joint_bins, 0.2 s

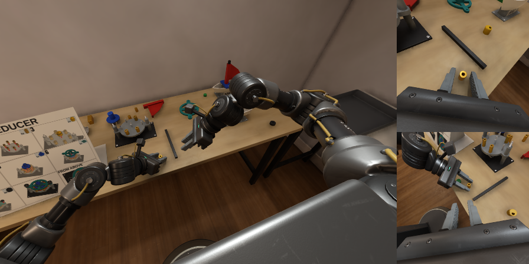R joints 65 42 -62 126 -69 -14 -86, 469 -106 153, 22 60 -77, 94 -34 0, 23. L joints 35 21 -52 105 -45 -45 -117, 537 -3 21, 49 -57 -66, -76 -65 0, 34. Torso joints 724. Base. Camera 124 -28 618, 62 -23 -75, -35 -94 0

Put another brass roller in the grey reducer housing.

128 128 128 128 128 128 127 53 126 127 131 127 127 128 126 6 129 128 128 128
